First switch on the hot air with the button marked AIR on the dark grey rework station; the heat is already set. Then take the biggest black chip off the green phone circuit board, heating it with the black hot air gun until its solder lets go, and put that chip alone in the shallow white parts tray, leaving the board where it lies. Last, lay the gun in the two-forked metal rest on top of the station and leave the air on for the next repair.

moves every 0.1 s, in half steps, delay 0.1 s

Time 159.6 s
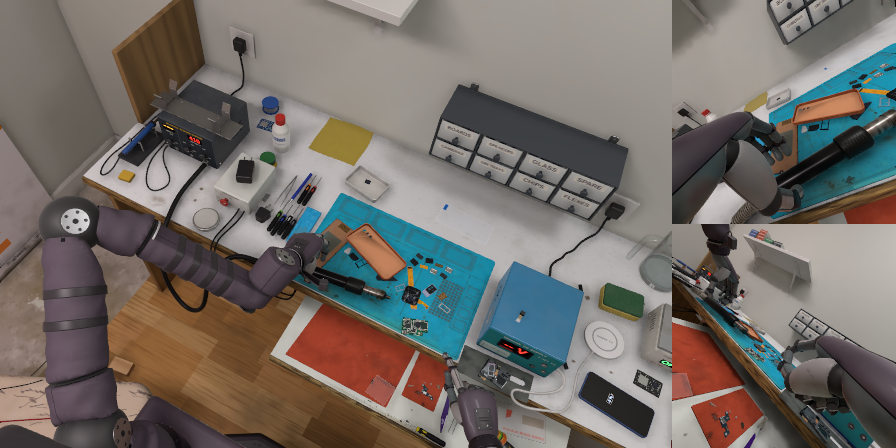C556 R579777329496581558495442581000t535589606i529617640m506532567r491529561l479530556e565718191 L502774400515598509466514407044t515487639i521429640m504428640r488428636l472425621e398685370

L501528502t500499500i500505500m500504500r500506500l500505500
L500516500t500497500i500504500m500504500r500506500l500505500
Lt500496500i500504501m500504501r500506500l500505500
Lt500496500i500504500m500504500r500506500l500505500
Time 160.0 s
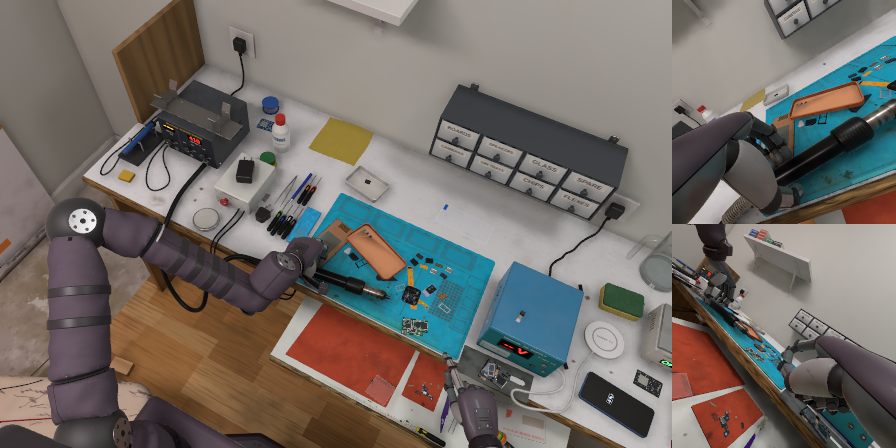C556 R579777329496581558495442581000t535589606i529617640m506532567r491529561l479530556e565718191 L502779400515598509466514407035t515484640i521434640m504432640r488436636l472432621e399689372

L500504500t500496500i500505500m500505500r500506500l500505500
Lt500495500i500506500m500505500r500500499l500505500
Lt499500500i500505500m500505500l500505500
Lt500501500i500500499m500505500l500505500
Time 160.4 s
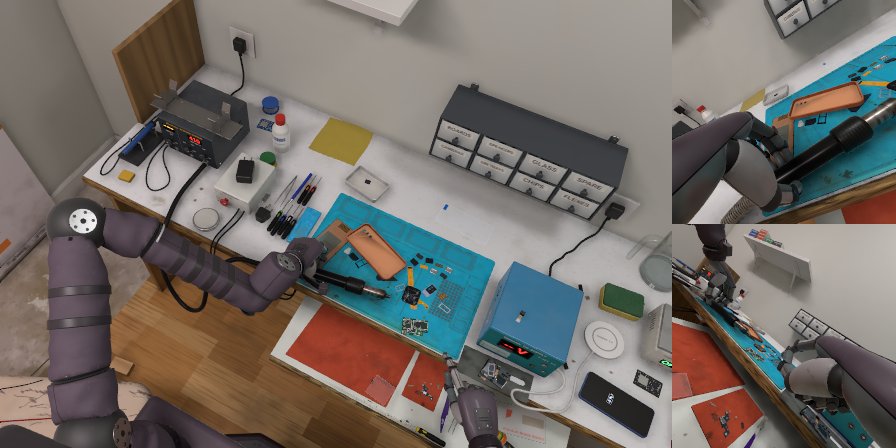C556 R579777329496581558495442581000t535589606i529617640m506532567r491529561l479530556e565718191 L502779400515598509466514407027t515481640i521439641m504438641r488439636l473438621e399689372

Lt500497499i500503499m500501500l500504500
Lt501485497i499508498m500502499r500501500
Lt502474494i499513496m500504498r500502500
Lt502469491i499517493m500507496r500503499
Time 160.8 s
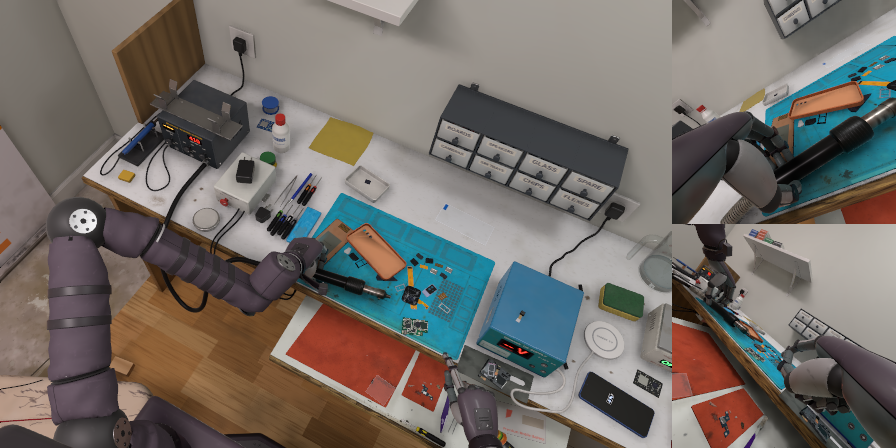C556 R579777329496581558495442581000t535589606i529617640m506532567r491529561l479530556e565718191 L502779400515598509466514407025t515480639i521440641m504439641r488438636l473443621e399689372

Lm500508496r500503499
Li498518493m500509496l500501500
hold
Lm501508497
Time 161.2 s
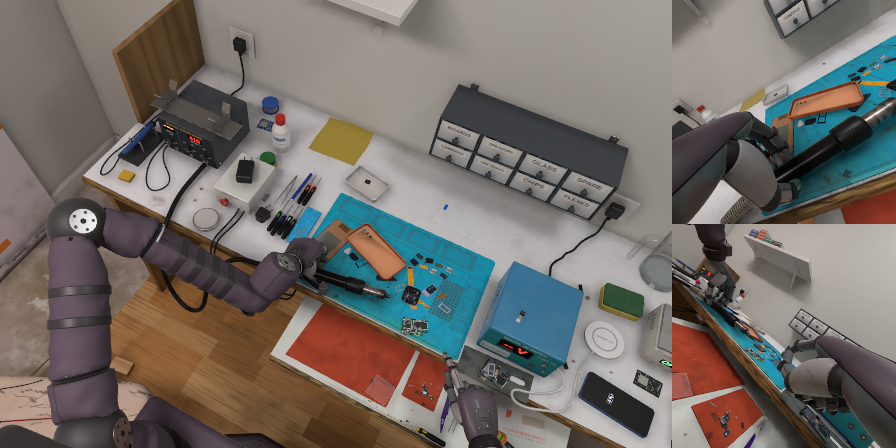C556 R579777329496581558495442581000t535589606i529617640m506532567r491529561l479530556e565718191 L502779400515598509466514407024t515478639i521440641m503440640r488439635l473443621e399689372

hold
hold
L498494501
L498484501
L498466504
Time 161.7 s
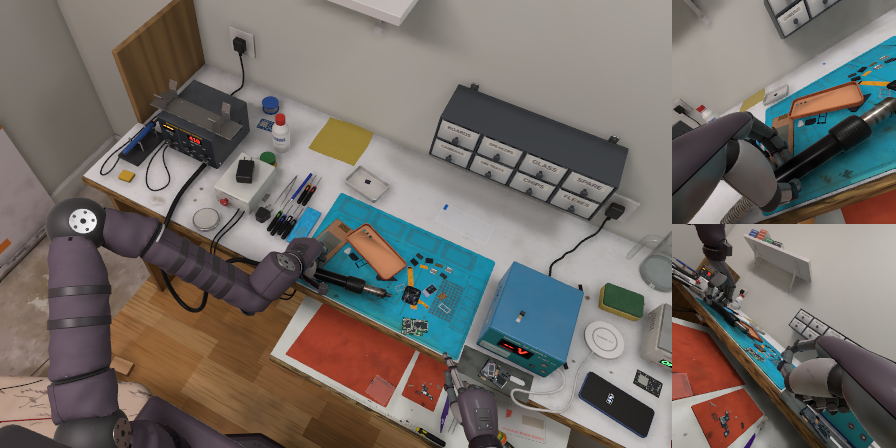C556 R579777329496581558495442581000t535589606i529617640m506532567r491529561l479530556e565718191 L502778400515598509466514407024t515478639i520440641m504440640r487439635l473444621e399689372

L497448506501500502500
L490426515502500503500
L486412520502500508500
L481404527503498510500
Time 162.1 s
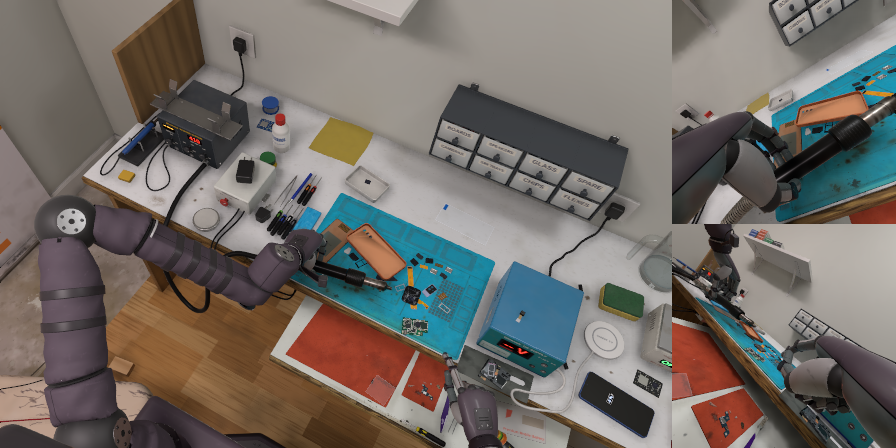C556 R579777329496581558495442581000t535589606i529617640m506532567r491529561l479530556e565718191 L501769401514599510466514407024t515478639i520440641m504440640r487439635l473444621e398683369

L481406527503498510500
L484422523503498510500
L488442519
L493468511501500506500
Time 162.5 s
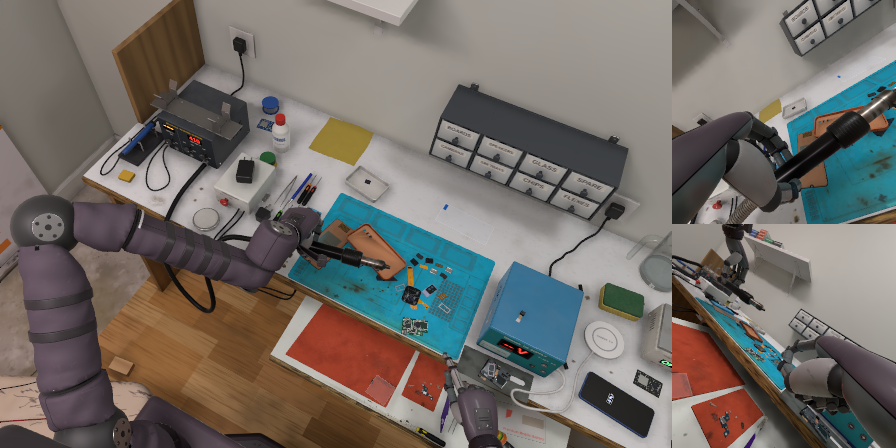C556 R579777329496581558495442581000t535589606i529617640m506532567r491529561l479530556e565718191 L498754406509599512466514407024t516478639i520440641m504440640r488440635l473444621e396672360

hold
hold
hold
hold
L490498506
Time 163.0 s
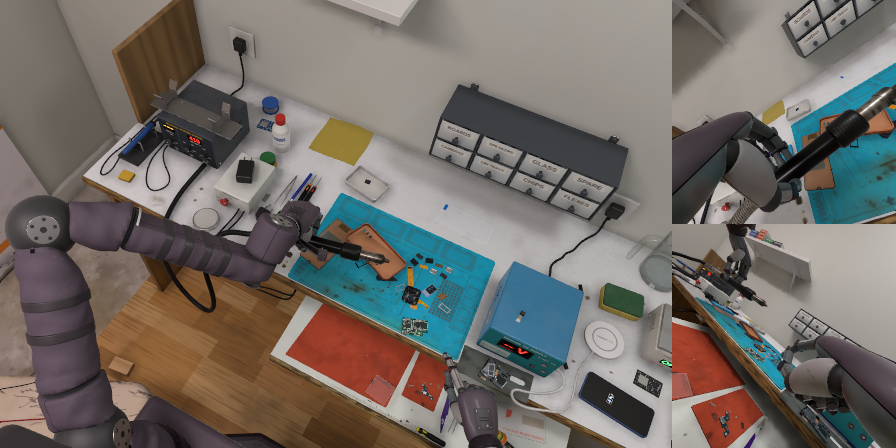C556 R579777329496581558495442581000t535589606i529617640m506532567r491529561l479530556e565718191 L497751407507599512466514407024t516478639i520440641m504440641r488440635l473444621e396669358

L476494510501502502500
L455488517501504502500
L434482525
L412474535500506504500e445464442
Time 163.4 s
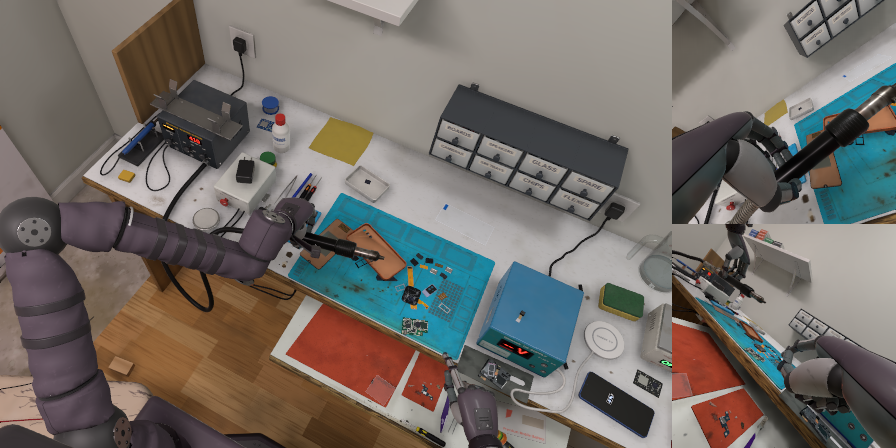C556 R579777329496581558495442581000t535589606i529617640m506532567r491529561l479530556e565718191 L493750409507599512465514407024t516478639i520440641m504440641r488440635l473444621e394667356

L392468542500506504500t500471491r500502499
L384464547501508506500
L378464548500508504500
L378466553502508503500
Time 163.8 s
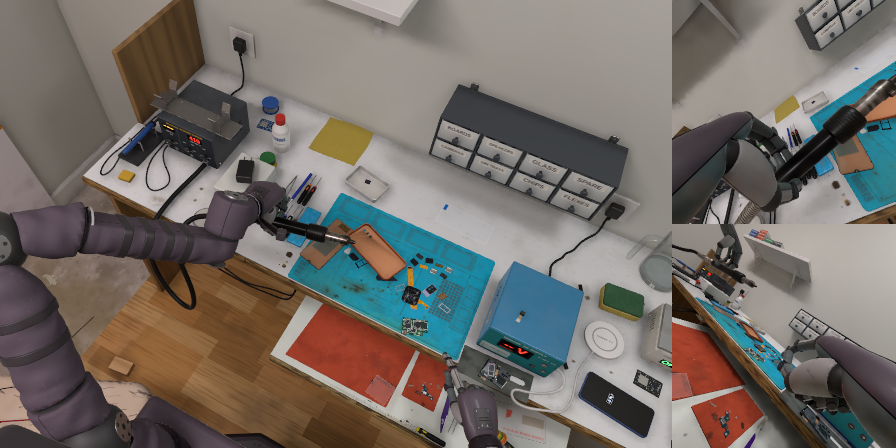C556 R579777329496581558495442581000t535589606i529617640m506532567r491529561l479530556e565718191 L475744416505599513462514409024t516478639i520440641m504440641r488442634l473444621e385661345

L376470557502506503500
L378474560504506502500
L379478562504506502500
L379482566505506501500t498472491i500518493
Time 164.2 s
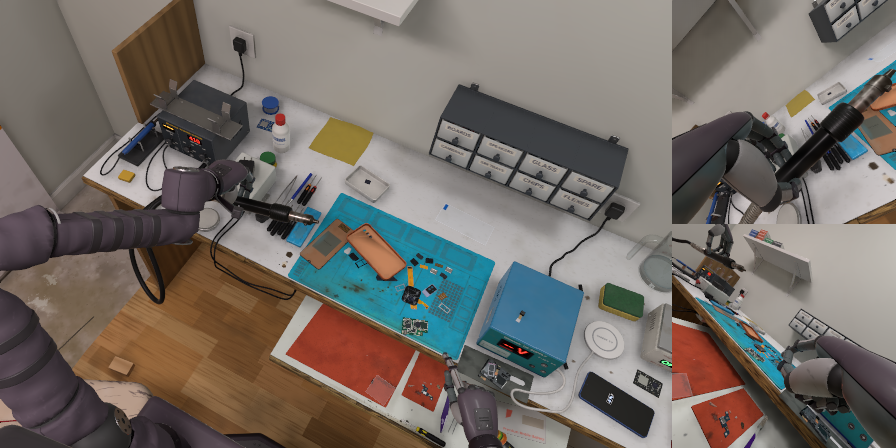C556 R579777329496581558495442581000t535589606i529617640m506532567r491529561l479530556e565718190 L455739425504599514458514410024t517478639i520439641m504440641r488442634l473444621e382653332

L378486569505504501500e484498484
L378488569507504500500e475508496
L381488570507504500500e462520506
L385486572508506502500e447534517
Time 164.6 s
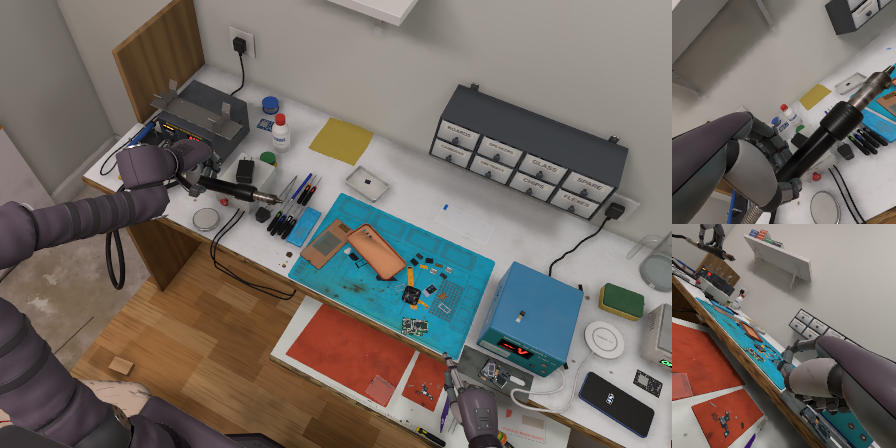C556 R579777329496581558495442581000t535589606i529617640m506532567r491529561l479530556e565718191 L435736436505599516456517412024t517478639i521439641m504440641r488442634l473444621e380652328

L392486577508506502500
L401484584508506502500
L413482593509506499500
L427478601511508498500
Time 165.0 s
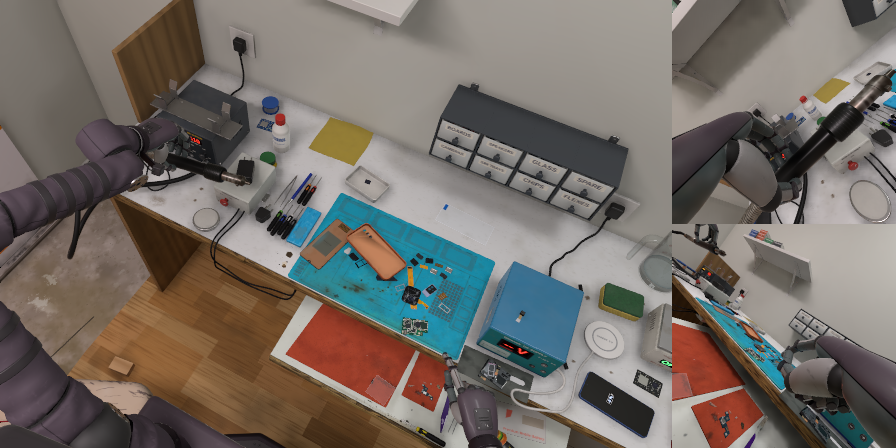C556 R579777329496581558495442581000t535589606i529617640m506532567r491529561l479530556e565718191 L417733450505598520454520414024t517478639i521439641m504440641r488442634l473444621e370660332

L438478608512508497500
L447478612514508496500e465600574
L454482612514506496500t497472492m500509496e483600577
L463486607514504496500e499592577
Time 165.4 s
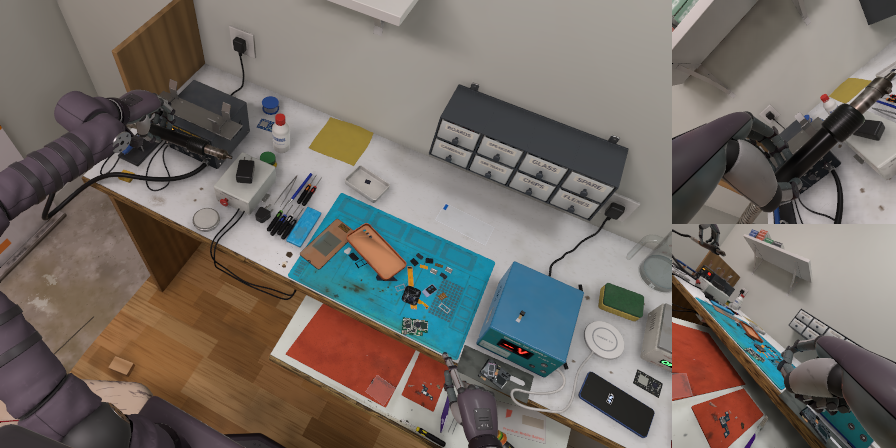C556 R579777329496581558495442581000t535589606i529617640m506532567r491529561l479530556e565718191 L406729468508596526451527417024t517478639i521439641m504440641r488442634l473444621e361675343

L472488602514504496500e516584574
L483492589514502496500e521570564
L489496576514502496500e525558555
L496500556511502496500
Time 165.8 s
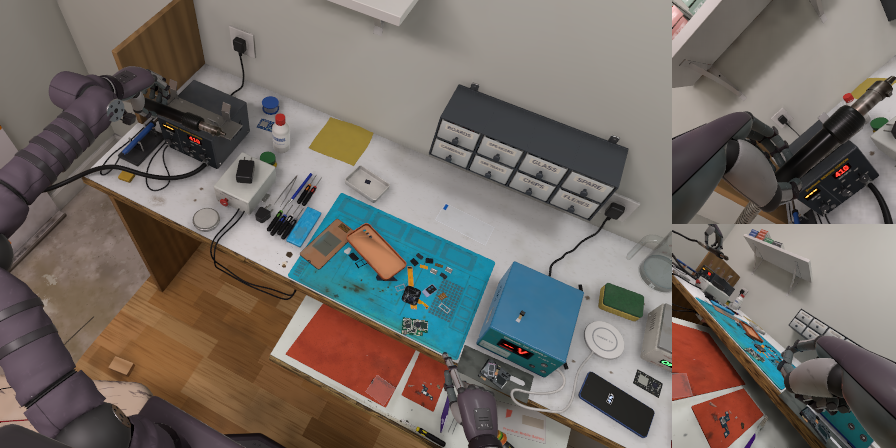C556 R579777329497581558495442581000t535589606i529617640m506532567r491529561l479530556e565718191 L402727485511594532451534420024t517478640i521439641m504440641r488442634l473444621e362690356

L497500539
L500502521506500499500
hold
Lt496472492
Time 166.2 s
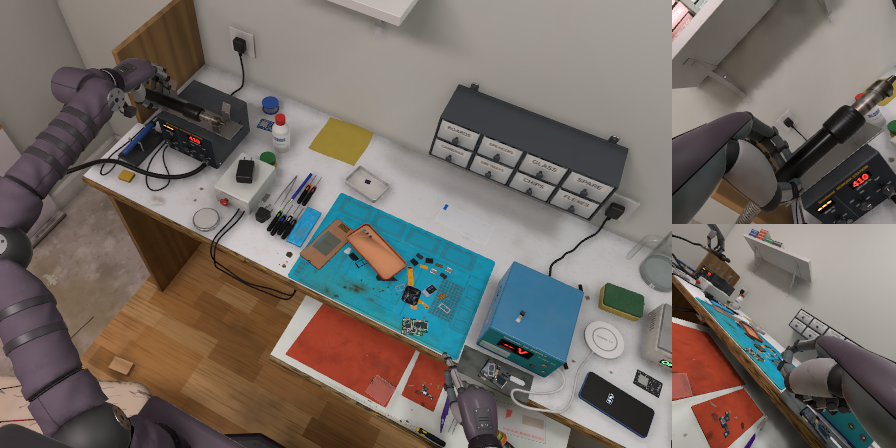C556 R579777329497581558495442581000t535589606i529617640m506532567r491529561l479530556e565718191 L401727492513592536451538421024t516478640i521439641m504440641r488442634l473444621e366696362

hold
hold
L501500502500502500500
hold
